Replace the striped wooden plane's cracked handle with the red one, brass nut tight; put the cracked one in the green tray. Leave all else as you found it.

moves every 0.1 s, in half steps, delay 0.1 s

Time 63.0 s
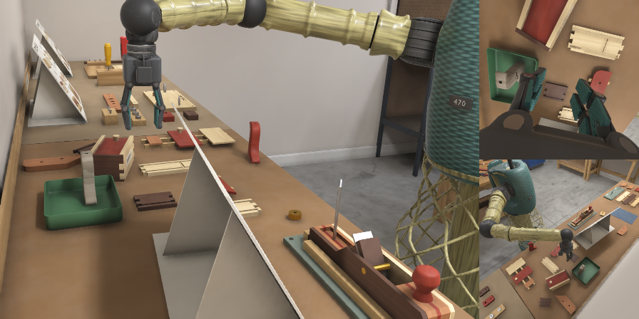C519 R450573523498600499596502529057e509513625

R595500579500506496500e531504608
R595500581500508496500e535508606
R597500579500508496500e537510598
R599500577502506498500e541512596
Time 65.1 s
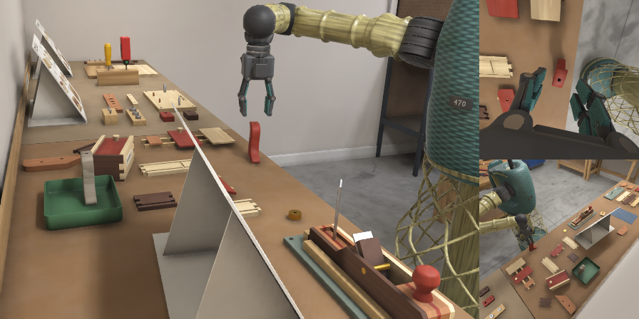C519 R515577576500600500599500514057e543523692

R500516498
R502532498
R502546498
R500558498
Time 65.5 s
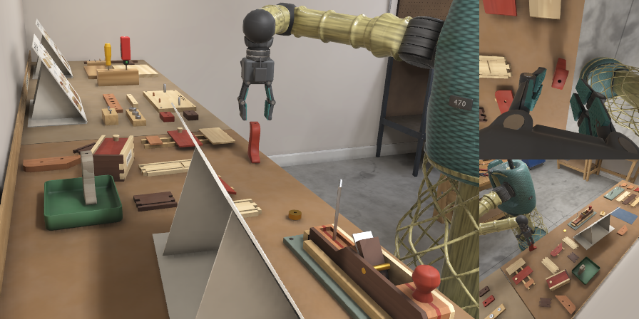C519 R515581575501600500599499514057e542524692

R502562498
R502554500
R502542500
R502526500
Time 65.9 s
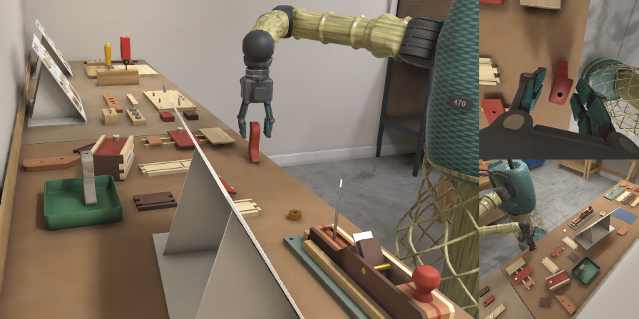C519 R515594575501600500599499514057e542526692

R500514498
hold
hold
hold
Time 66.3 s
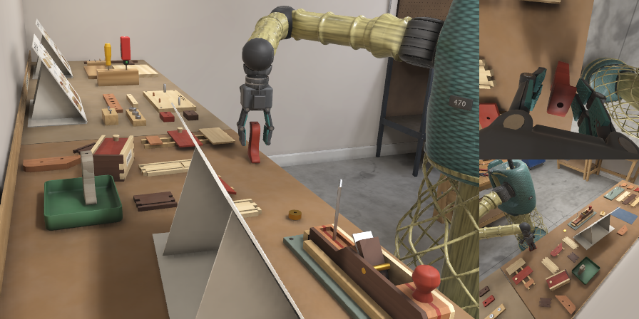C519 R515598575500600500599500514057e542527691

R502498500500500502460
R502498500500500502460
R500500498500500500460
R500500498500500500471
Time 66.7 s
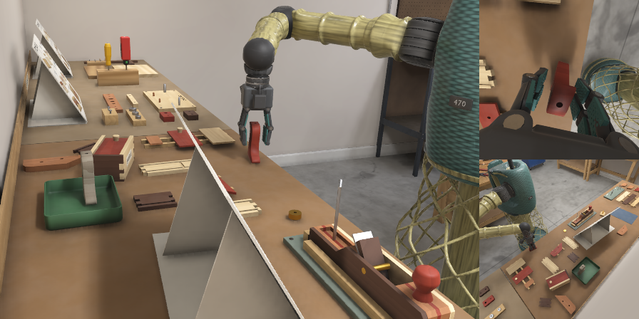C519 R515598575500600500599500514043e542527692

hold
hold
R502496500
R502492500
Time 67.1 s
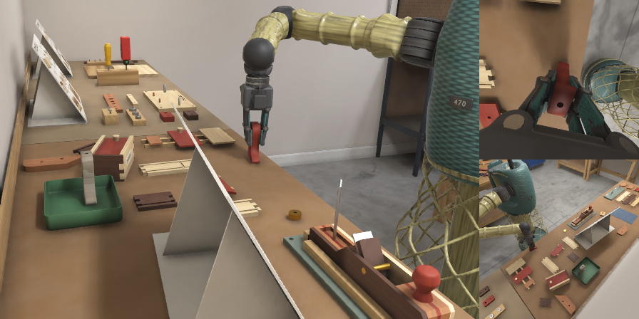C519 R515598575500600500599500514023e542527692

R500482498
R500472498e500502500
R502462496
R504454490
